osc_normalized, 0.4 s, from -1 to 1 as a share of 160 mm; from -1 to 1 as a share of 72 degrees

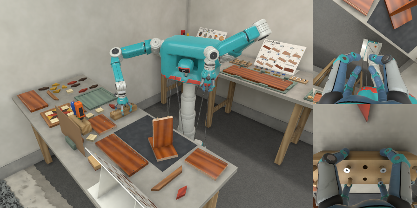R 409 -371 26, 0 1 -100, -45 89 1, 87, tips 0 -54 123, 52 0 123, 0 47 123, -46 0 123. L 383 242 348, 1 -1 -100, 86 -51 1, 29, tips 0 21 123, 22 0 123, 0 -21 123, -21 0 123. Base. Camera 1555 534 967, -75 -40 -52, -47 88 -2

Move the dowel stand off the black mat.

[0.000, 0.000, 0.000, 0.000, 0.000, 0.000, -0.61, 0.000, -0.027, -0.001, 0.037, 0.000, 0.000, 0.000, 0.058, -0.002, -0.070, 0.000, -0.002, 0.000, 0.000, 0.000, 0.000, 0.000, 0.000, 0.53, 0.000, 0.000, 0.000, 0.000, 0.000, 0.000, 0.000, 0.000, 0.000, 0.000, 0.000, 0.000, 0.000, 0.000, 0.000]
